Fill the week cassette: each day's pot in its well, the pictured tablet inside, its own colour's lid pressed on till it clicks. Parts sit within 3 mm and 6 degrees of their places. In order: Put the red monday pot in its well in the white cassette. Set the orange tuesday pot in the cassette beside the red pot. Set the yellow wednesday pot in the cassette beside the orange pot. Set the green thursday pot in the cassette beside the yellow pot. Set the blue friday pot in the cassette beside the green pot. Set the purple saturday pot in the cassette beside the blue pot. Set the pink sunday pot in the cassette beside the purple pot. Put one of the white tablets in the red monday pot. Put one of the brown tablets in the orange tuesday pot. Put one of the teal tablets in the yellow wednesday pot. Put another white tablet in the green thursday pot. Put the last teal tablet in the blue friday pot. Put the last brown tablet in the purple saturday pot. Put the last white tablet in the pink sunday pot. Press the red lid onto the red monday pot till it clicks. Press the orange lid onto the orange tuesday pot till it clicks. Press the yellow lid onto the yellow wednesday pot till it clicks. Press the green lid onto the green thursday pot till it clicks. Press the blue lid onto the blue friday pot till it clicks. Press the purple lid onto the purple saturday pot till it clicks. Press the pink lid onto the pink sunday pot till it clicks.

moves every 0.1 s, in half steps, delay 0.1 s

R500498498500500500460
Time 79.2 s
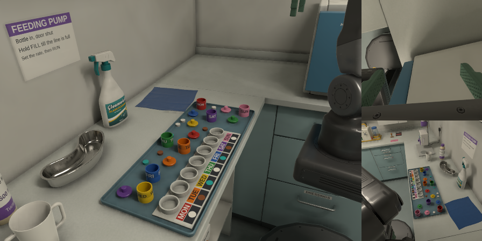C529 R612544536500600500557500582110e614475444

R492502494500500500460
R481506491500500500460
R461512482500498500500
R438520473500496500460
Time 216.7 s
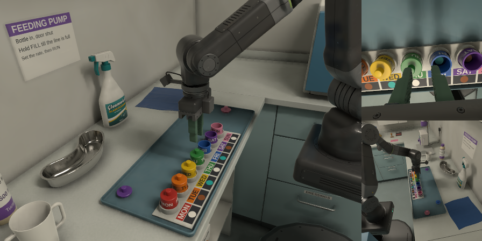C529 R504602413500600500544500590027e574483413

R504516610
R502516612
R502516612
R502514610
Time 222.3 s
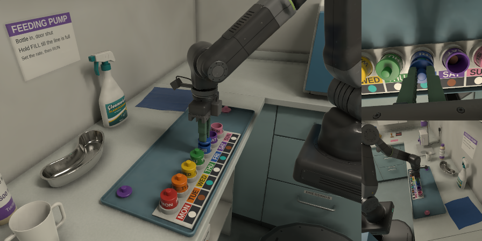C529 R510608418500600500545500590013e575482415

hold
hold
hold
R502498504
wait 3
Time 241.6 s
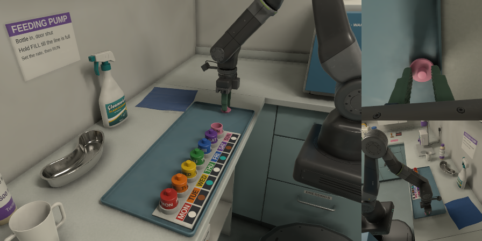C529 R537619486500600500544500590027e574485448

hold
R502498500500500500484
hold
hold
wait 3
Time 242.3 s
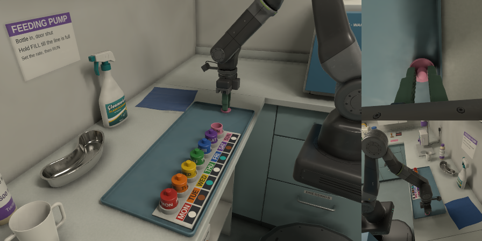C529 R537619486500600500544500590013e574485448

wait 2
R500488494
R495476484
R488466459
R480462433
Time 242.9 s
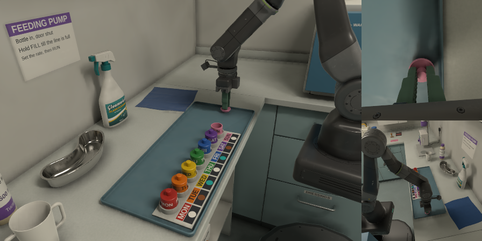C529 R537617485500600500544500590013e575484446

R473464413
R471468401
R469472398
R469474398
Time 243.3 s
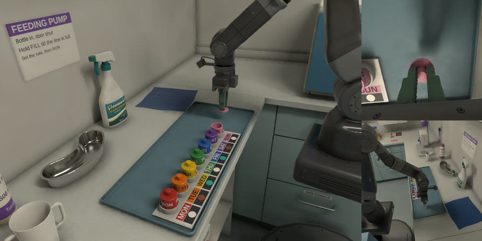C529 R531610468500600500544500590013e581480435

R471482403
R473490415
R481502441
R490512468
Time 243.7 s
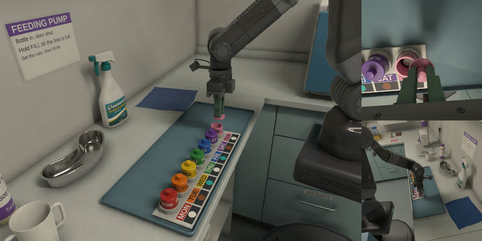C529 R525606447500600500544499590013e583479427

R497510488
hold
R502498500500500502500
hold
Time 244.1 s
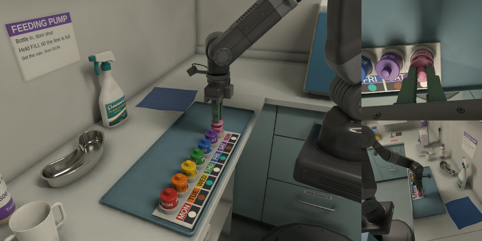C529 R523607443500600500544500590013e581479425

hold
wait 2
R500500502
hold
R500500502
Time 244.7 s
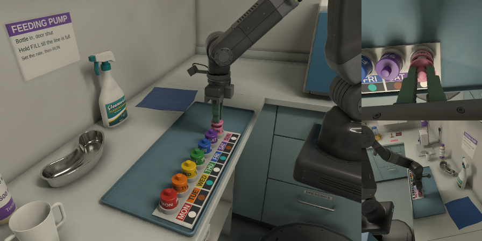C529 R523607443500600500544500590013e581479425

hold
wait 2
R502506500
R502512500
R502516500
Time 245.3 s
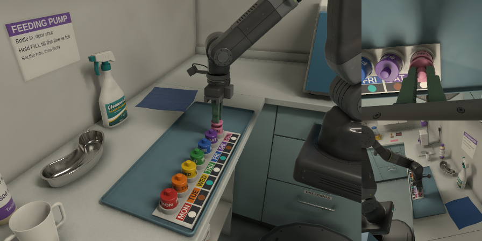C529 R523608443500600500544500590013e581479425

R502516502
R502516502
R502518500
R502522500
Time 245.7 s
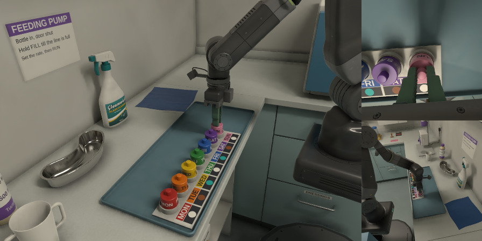C529 R523611443499600500544500590013e578480425

R502522500
hold
hold
R502510500
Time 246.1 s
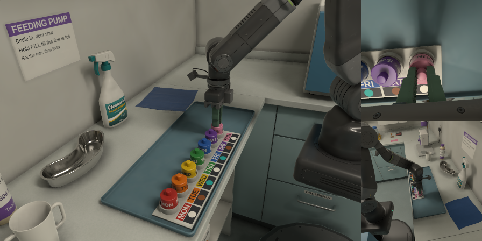C529 R523611443499600500544500590013e577480425

R502500500500500498513
R502498500
hold
hold
